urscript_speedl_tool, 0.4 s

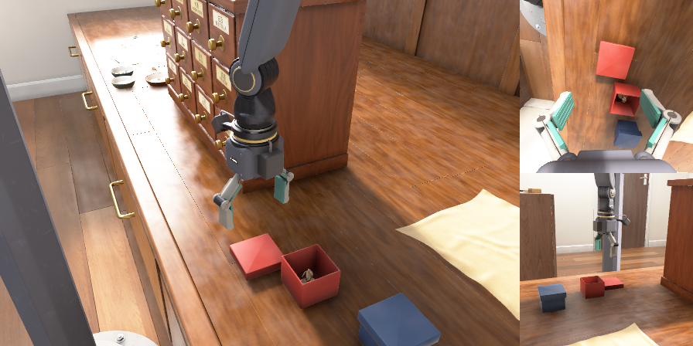R -8 415 525, 0 100 0, 79 1 62, 96. Camera 544, 0 54 84, 100 0 0

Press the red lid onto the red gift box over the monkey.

speedl(in_tool([0.038, 0.039, 0.140, 0.00, -0.01, 0.48]), a=5)
rq_move(0)
